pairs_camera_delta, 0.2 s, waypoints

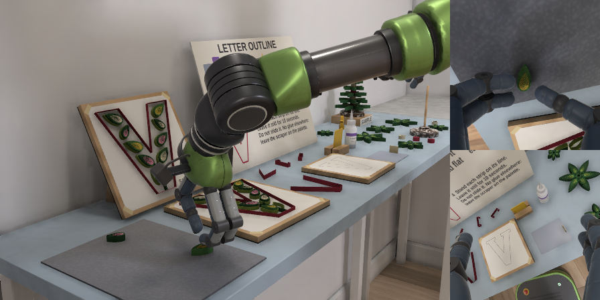R 387 -175 1191, -46 65 60, 84 10 54, 126, tips 0 -75 146, 12 74 147, -12 74 147. L -30 126 746, -3 95 30, -57 -27 78, 21, tips 0 19 130, 12 -19 130, -12 -18 131. Base. Camera 330, -1 -97 -24

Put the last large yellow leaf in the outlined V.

R: position x=+0 y=+0 z=+0 | L: position x=+0 y=+12 z=+3 rotation rx=+0.0 ry=+0.2 rz=+0.1 grip=+1 thumb thumb_x=+0 thumb_y=+0 thumb_z=+0 index index_x=+0 index_y=+0 index_z=+0 middle middle_x=+0 middle_y=+0 middle_z=+0 | base forward=+0 left=+0 turn_left=+0.0
